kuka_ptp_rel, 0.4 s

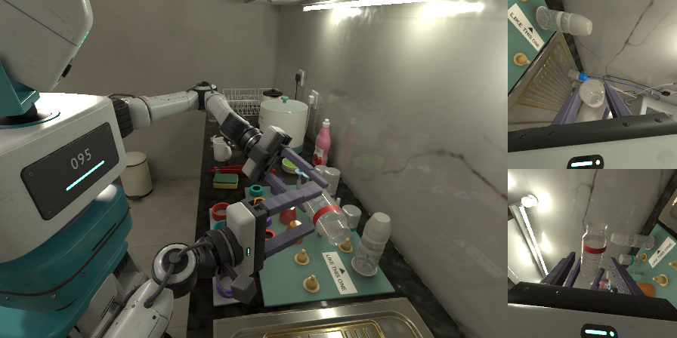R joints 60 38 -71 120 -7 -38 -18, 565 29 275, 77 63 0, 0 0 -100, 80. L joints 90 59 -90 122 -143 30 170, 575 83 275, 75 -60 -29, 46 14 88, 55. Torso joints 385. Base. Camera 498 -359 589, -9 86 -51, 99 12 3

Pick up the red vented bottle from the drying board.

R: PTP_REL {A1 1.25, A2 -3.92, A3 -0.33, A4 -5.31, A5 0.37, A6 1.32, A7 -0.58}
L: PTP_REL {A1 -0.74, A2 0.08, A3 0.45, A4 0.06, A5 -1.04, A6 -0.20, A7 0.68}
L: GRIP(52.8)
